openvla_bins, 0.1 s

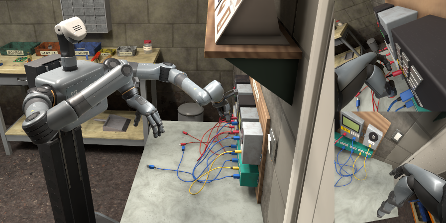R -75 60 1360, 3 89 45, 84 22 -50, 96, tips 17 -13 122, 29 106 123, 6 107 125, -18 107 121. L 304 39 1715, 35 90 26, -10 31 -94, 14, tips 17 -25 108, 26 -67 109, 6 -44 75, -13 -41 66. Base. Camera 1002, -3 -89 -45

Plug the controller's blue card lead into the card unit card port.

128 128 128 128 128 128 255 128 128 128 128 128 128 128 128 128 128 128 128 125 124 127 128 128 128 26 128 127 128 128 129 128 128 128 128 128 128 128 128 128 128
